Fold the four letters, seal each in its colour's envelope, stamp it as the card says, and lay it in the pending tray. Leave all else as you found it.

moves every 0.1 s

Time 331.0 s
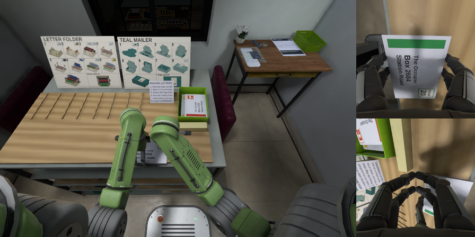C555 R487656333497588547499547412000t518493646i518506646m482507646r482493646e536637255 L457672320493600500500500600114t518566647i518435647m482436647r482566646e451627246 E500555

R492512486t500503499i500496498
R496509490
R498504495
hold
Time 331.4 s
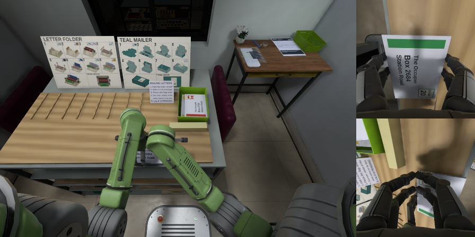C555 R485660329497588547499547412000t518494646i518506646m482507646r482493646e538638252 L457672320493600500500500600114t518566647i518435647m482436647r482566646e451627246 E500555

Rt500502499
hold
hold
R501504497
R501509496
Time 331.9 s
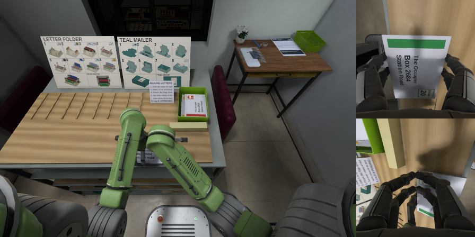C555 R485661329496588547499547412000t518493646i518506646m482507646r482493646e538638252 L457672320493600500500500600114t518566647i518435647m482436647r482566646e451627246 E500555

R501512496
R501512497499500500500
R501510498496500500500
R501506499493500500500
